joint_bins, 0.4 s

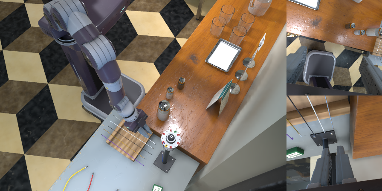R joints 19 53 40 82 -20 -33 4, 523 -309 105, 62 -2 -79, 5 100 1, 13. L joints 24 8 -9 135 34 40 135, 379 240 443, 31 -26 -91, 3 -96 28, 94. Torso joints 849. Base. Camera 711 -598 1170, -26 37 -89, 84 54 -2

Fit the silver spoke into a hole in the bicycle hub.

124 141 118 116 127 153 135 34 128 128 128 128 128 128 128 255 128 128 128 128
